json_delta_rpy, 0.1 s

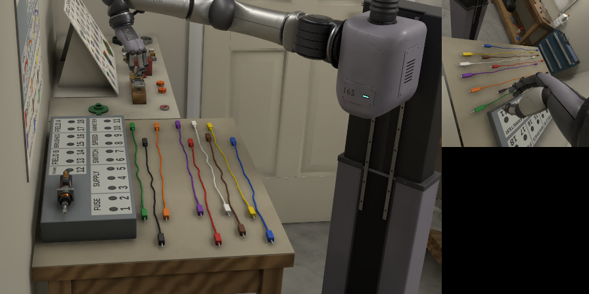R 308 -551 1059, -9 -14 -99, 23 96 -15, 23, tips 13 22 105, 20 57 106, 5 57 105, -9 34 56. Base. Camera 1588 753 1700, -71 -56 -42, -64 77 5

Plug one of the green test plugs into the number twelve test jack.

{"arm": {"position": {"x": -0.6, "y": -1.4, "z": -1.4}, "rotation": {"roll": 0.7, "pitch": 0.6, "yaw": 2.0}}}
